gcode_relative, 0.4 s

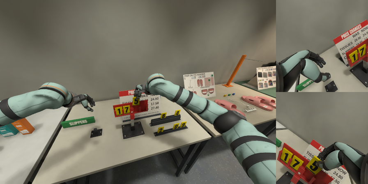R 572 11 313, 13 31 -94, 94 25 22, 0, tips 12 32 105, 20 45 105, 6 44 106. L 492 249 302, 15 -31 -94, -97 -25 -7, 26, tips 13 -20 105, 20 -59 105, 5 -58 105. Base. Camera 112 1 628, 86 0 -52, 0 -100 0

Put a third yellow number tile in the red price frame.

T1 G91 G1 X11.4 Y2.4 Z-15.8 A-4.6 B1.9 C2.5 S0.0
T2 G91 G1 X0.0 Y0.0 Z0.0 A0.0 B0.0 C0.0 S25.8
